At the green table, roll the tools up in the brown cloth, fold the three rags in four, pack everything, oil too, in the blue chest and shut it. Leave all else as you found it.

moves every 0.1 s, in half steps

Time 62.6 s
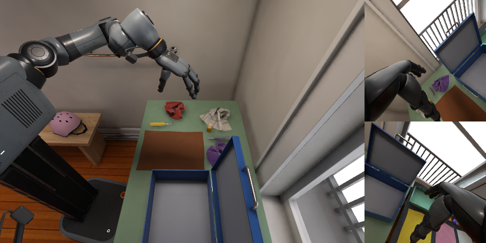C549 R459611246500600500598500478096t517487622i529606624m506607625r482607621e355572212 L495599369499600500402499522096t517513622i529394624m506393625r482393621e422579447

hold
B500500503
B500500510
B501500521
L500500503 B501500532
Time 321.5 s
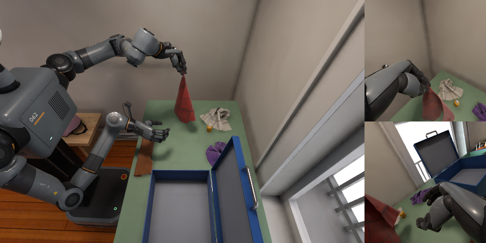C549 R474665385571547552559500419044t517516623i526577625m506577625r485578621e384678309 L498617424538591481455500411002t515454623i524445626m506426624r485426621e415608476

R500498500500502500500 L500500497501498502500e500484503
L499498496501496502500e503486497
R501498502502504499500 L501498494501492502500e506484495
R503500500502504499500 L501500492501490502500e511486488
R504498502502504499500 L500500490501490502500
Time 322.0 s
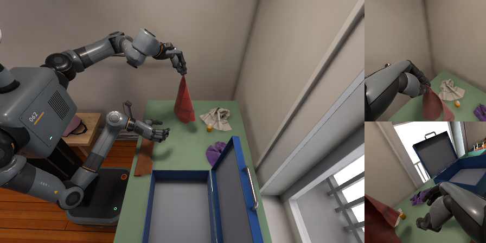C549 R475664385573546551557500418044t517516623i526577625m506577625r485578621e384678311 L499617423538591484459500409001t515454623i524445626m506426624r485426621e417604475

R503498500502506499500 L498502488500490503500e513486484
R503496500502506499500 L500498490500490503500e511482485
R501496502500506497500 L498498491503488503500e511480485
R503498503500506497500 L498500488503488503500e513486484
R504498502 L501498489500490503500e511488485
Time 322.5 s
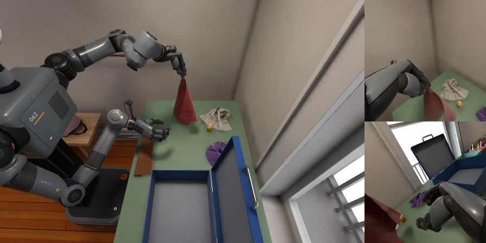C549 R476664385576544547553500415044t517516623i526577625m506577625r485578621e385678313 L498617420537592489469501405001t515453623i524445626m506426624r485426621e420600471

R504498502500504500500 L501500489500490503500e512482483
R501498502502506499500 L500500490500490503500e508480485
R501498502502506499500 L500498490500488503500e507478486
R503498500502506499500 L500500490500488503500e507472484
R504496502502506499500 L500500487503490503500e507468481
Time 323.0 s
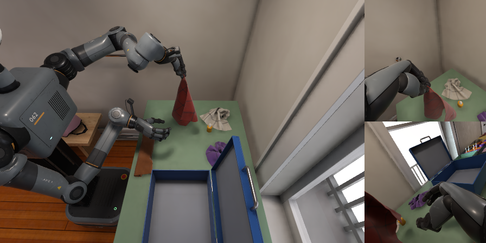C549 R477663385579543544548500413044t517516623i526577625m506577625r485578621e386678316 L498617418535593492479500402001t515453623i524445626m506426624r485426621e422595467

R504498502500506497500 L500500487503490503500e504468483
L500498490500490503500e504470483
R501498502500504500500 L500498490500490503500e504474483
R503496503502506499500 L500498490500490503500e503472482
R503496503502506499500 L499498493500490503500e503478485
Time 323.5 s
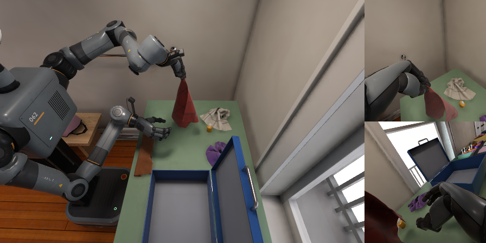C549 R477663386582541540544500410044t517516623i526577625m506577625r485578621e387677318 L498617415533594496488500401001t515453623i524445626m506426624r485426621e424587462

L501498494500492500500
R502498499500502500500 L501500494500494500500e502488490
Le499488493
hold
hold
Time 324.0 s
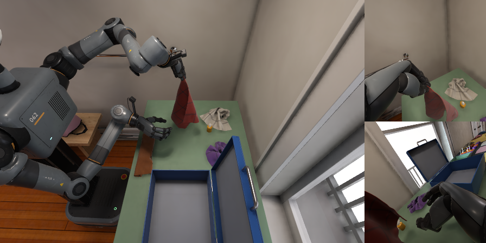C549 R478662385582541539542500409044t517516623i526577625m506577625r485578621e387677319 L498617414533594498493500400001t515453623i524445626m506426624r485426621e424584460

hold
hold
hold
hold
hold
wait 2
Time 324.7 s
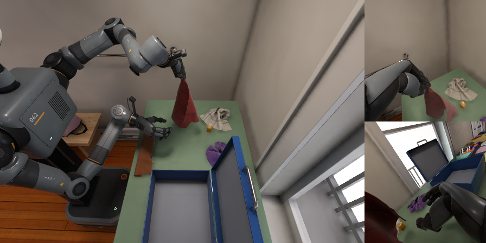C549 R478662386582541539542500409044t517516623i526577625m506577625r485578621e387677319 L498617414533594498493500400001t515453623i524445626m506426624r485426621e424584460

hold
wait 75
R501502504500502497500t500501500r500496500
R505504509t500505500i500497500m500498500
R511506517502504499500t500502500i500498500r500498499
R515508521502504499500t500504500i500498500r500499499
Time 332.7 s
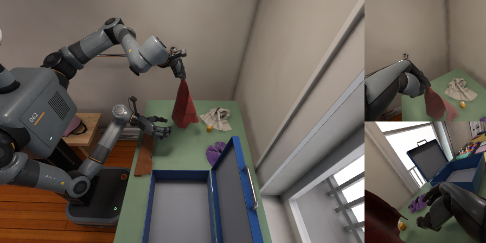C549 R479663387584540537541500409040t517519623i526575625m506576625r485575621e388676322 L498617414533594498493500400001t515453623i524445626m506426624r485426621e424584460

R520508525502504496500t501510499i500494499m500496499e527482517
R523510525502504496500t500502500i500498500m500499500e539476509
R525510524502506496500t500497500i500501500e543474508
R525508521i500502501e542474510
R525508518500502497500e538474508
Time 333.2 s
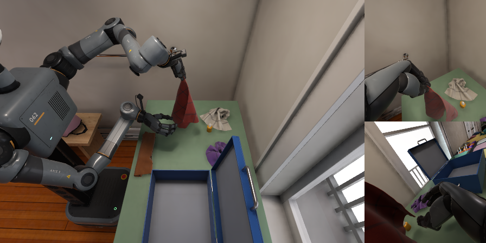C549 R486666394587536534537500407037t517521623i526574625m506574625r485575621e397671325 L498617414533594498493500400001t515453623i524445626m506426624r485426621e424584460

R526508515500502497500e535472507
R527508514e535472507
R530506511502502499500e535470507
R532508510e534470506
R533506509500502500500e532470507
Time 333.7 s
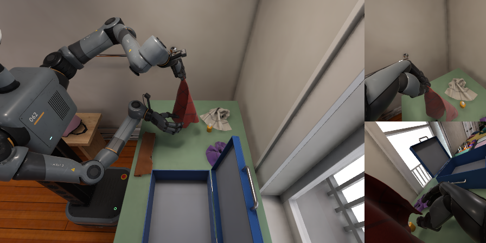C549 R494668397588534533535500406038t517520623i526574625m506574625r485575621e407663327 L498617414533594498493500400001t515453623i524445626m506426624r485426621e424584460

R529506507e528472508
R528504505500500500500e516482510
R521502503e503492510
R511500501
R504500499
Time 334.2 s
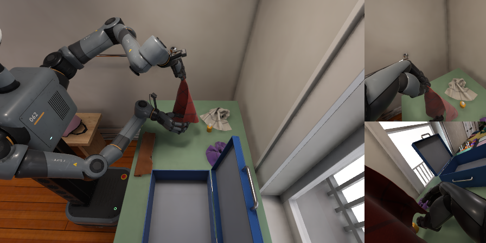C549 R500669399588534532534500406038t517520623i526574625m506574625r485575621e410658330 L498617414533594498493500400001t515453623i524445626m506426624r485426621e424584460

hold
R500500500
hold
Rt500502501i500496500m500497500r500498500
Rt500504501i499494500m500495500r500496500
Rt500504500i499494499m500495500r500496500
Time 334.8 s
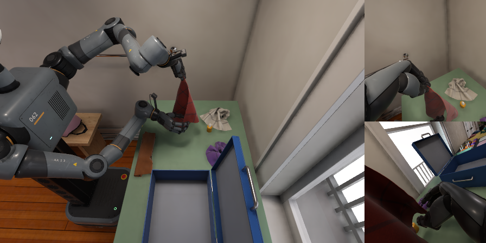C549 R500669399588534532534500406031t517522624i526569625m506571625r485572621e410658330 L498617414533594498493500400001t515453623i524445626m506426624r485426621e424584460

Rt500505500i499493500m500495500r500496500
Rt500505500i499494500m500495500r500496500
Ri500495500m500495500r500496500
Rt500504500i499494500m500495500r500496500
Rt500504500i499494500m500495500r500496500
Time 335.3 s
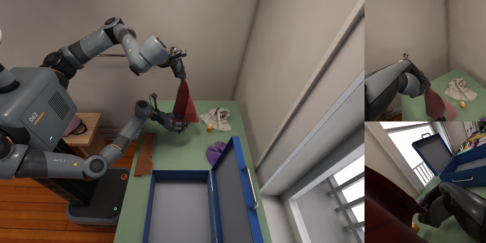C549 R500669399588534532534500406017t517528624i525560625m506563625r486566621e410658330 L498617414533594498493500400001t515453623i524445626m506426624r485426621e424584460

Rt500505500i499494500m500495500r500496500
Rt500505500i499493500m500495500r500496500
Rt500505500i499494500m500495500r500496500
Rt500505500m500495500r500496500
Rt500505500m500495500r500496500
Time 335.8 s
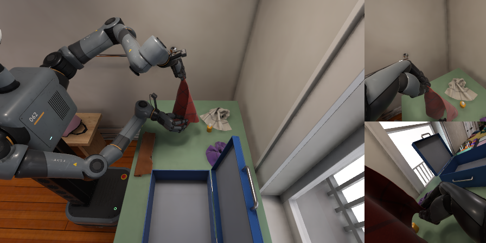C549 R500669399588534532534500406001t517536624i524552625m506555625r486559621e410658330 L498617414533594498493500400001t515453623i524445626m506426624r485426621e424584460

Rt500505500i500497499m500494500r500496500
Rt500506500i500495499m500494500r500496500
Rt500507500m500495500r500496500
Rt500508499r500496500
Rt501511497i499494498m500496498r501492500
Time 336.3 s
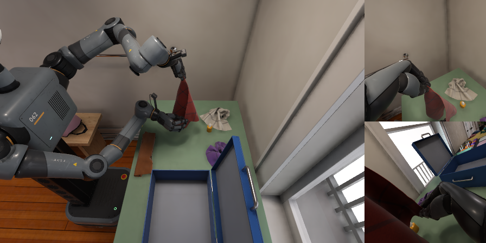C549 R500669399588534532534500406000t517537625i524551625m506550626r487553621e410658330 L498617414533594498493500400001t515453623i524445626m506426624r485426621e424584460

Rt502517494i499490496m500494497
Rt502522492i499487495m500492496
hold
hold
hold
hold
